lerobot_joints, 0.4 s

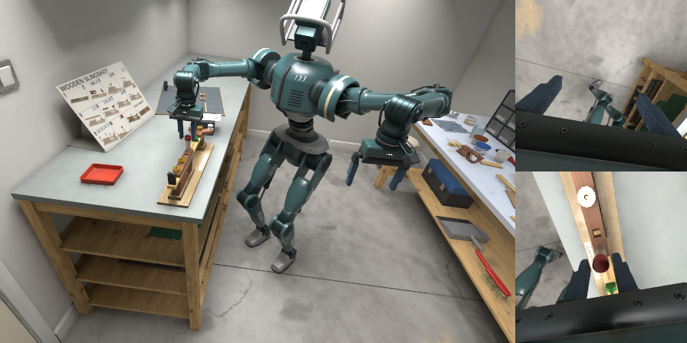R joints 89 20 -78 73 -95 100 11, 543 -89 171, 1 0 -100, 67 -74 1, 34. L joints 7 109 0 91 -71 97 -134, 353 535 268, -1 0 -100, 71 -71 -1, 110. Torso joints 404. Base. Camera 1003 722 690, -59 -55 -58, -73 67 10
{"right_j1.pos": 88.7, "right_j2.pos": 19.5, "right_j3.pos": -78.4, "right_j4.pos": 73.3, "right_j5.pos": -94.8, "right_j6.pos": 100.1, "right_j7.pos": 10.9, "right_grip.pos": 31, "left_j1.pos": 7.2, "left_j2.pos": 109.3, "left_j3.pos": 0.1, "left_j4.pos": 91.2, "left_j5.pos": -70.8, "left_j6.pos": 97.4, "left_j7.pos": -133.9, "left_grip.pos": 100, "t1.pos": 403.9, "forward.pos": 0.0, "left.pos": 0.0, "turn_left.pos": 0.0}

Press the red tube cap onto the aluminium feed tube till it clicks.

{"right_j1.pos": 91.1, "right_j2.pos": 18.9, "right_j3.pos": -77.4, "right_j4.pos": 72.3, "right_j5.pos": -93.4, "right_j6.pos": 102.5, "right_j7.pos": 10.8, "right_grip.pos": 31, "left_j1.pos": 7.2, "left_j2.pos": 109.3, "left_j3.pos": 0.0, "left_j4.pos": 91.2, "left_j5.pos": -70.8, "left_j6.pos": 97.4, "left_j7.pos": -133.9, "left_grip.pos": 100, "t1.pos": 404.0, "forward.pos": -0.2, "left.pos": -0.1, "turn_left.pos": 0.0}
